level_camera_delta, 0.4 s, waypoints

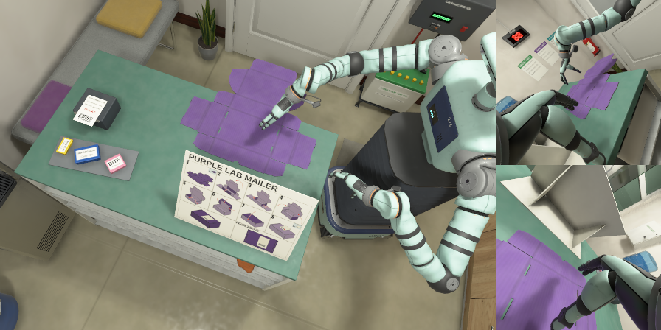R 173 1093 630, -24 97 11, -71 -10 -70, 81, tips 13 -10 103, 18 89 104, 3 90 105. L 404 1080 379, -18 97 18, 69 26 -67, 81, tips 13 10 103, 18 -89 104, 3 -90 105. Base. Camera 2101, 7 92 38, 100 -8 0

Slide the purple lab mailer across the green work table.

R514524500497507486500t500500500i500500500m500500500 L500500500
